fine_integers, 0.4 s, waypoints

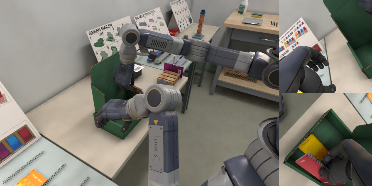R 593 -49 949, 12 -55 -83, 2 84 -55, 1, tips 15 37 124, 21 53 126, 4 53 125, -12 53 121, -28 50 109. L 501 189 964, 24 2 -97, -97 -8 -24, 47, tips 15 -16 124, 21 -77 125, 4 -77 125, -12 -78 121, -27 -80 110. Base. Camera 211 514 1402, 42 -69 -59, -86 -52 0
59323,-4920,94900,-278,28899,-8637,77,1546,3726,12431,2149,5310,12604,367,5296,12462,-1196,5292,12140,-2782,4982,10894,50121,18934,96414,-21690,20007,-2448,4656,1534,-1567,12401,2103,-7708,12511,407,-7738,12542,-1244,-7775,12137,-2738,-7974,10957,0,0,0

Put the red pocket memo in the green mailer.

59433,-1033,88628,-399,27838,-11565,0,1700,5344,11862,2019,4149,12149,396,5019,12339,-1167,5075,12054,-2788,4975,10894,50122,19002,96402,-21694,20015,-2459,4664,1548,-1587,12402,2102,-7690,12509,410,-7731,12546,-1241,-7781,12133,-2745,-7989,10956,1,5,0
